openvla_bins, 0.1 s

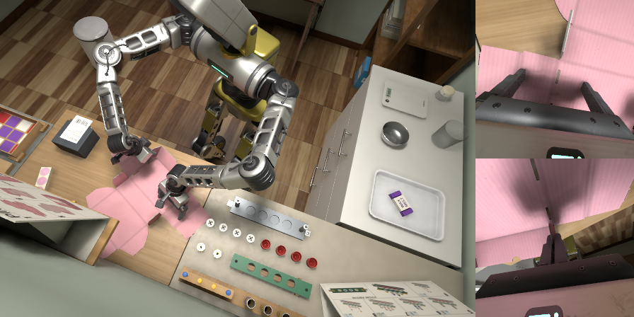R -347 -23 1094, 21 13 97, -71 -66 24, 3. L -260 184 1044, -31 61 73, -71 -66 25, 110. Base. Camera 1057, 6 -42 -91

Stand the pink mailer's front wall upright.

123 132 128 128 128 128 7 128 128 128 128 128 128 255 128 128 128
